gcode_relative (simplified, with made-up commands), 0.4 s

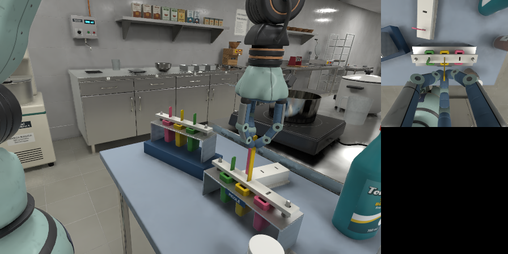R 311 -346 200, 1 -1 -100, -81 -59 0, 1, tips 0 -9 146, 7 4 147, -7 4 146. Base. Camera -105 -438 380, 80 47 -36, 52 -85 4

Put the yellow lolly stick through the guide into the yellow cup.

G91 G1 X-1.0 Y-1.9 Z-52.7 A1.2 B0.0 C0.0 S0.0
